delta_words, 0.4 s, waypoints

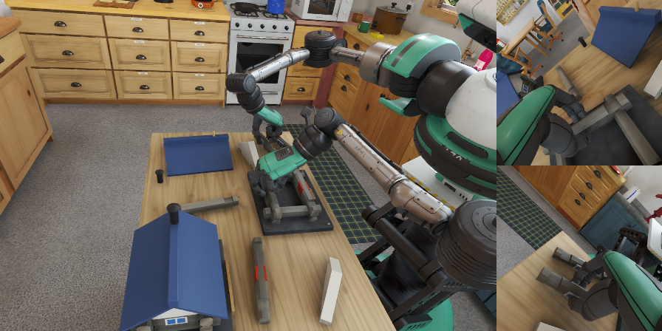R 100 498 801, -1 100 0, 94 1 35, 14, tips 15 30 124, 24 58 126, 6 59 126, -10 40 63, -21 39 56. L 97 489 557, -1 100 1, 99 1 16, 19, tips 15 -27 124, 24 -61 125, 7 -61 125, -10 -42 56, -22 -42 51. Base. Camera 1280, 6 60 80, 100 -10 0

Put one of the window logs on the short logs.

R right 8 up 54 near 39 tipnear 2 cw 13 tipleft 7 close 14t502515496i498491497m500493497r500500496l500501496 L right 1 up 24 near 3 open 28t500512500i500484500m500484500r500501506l500502506 B500500500
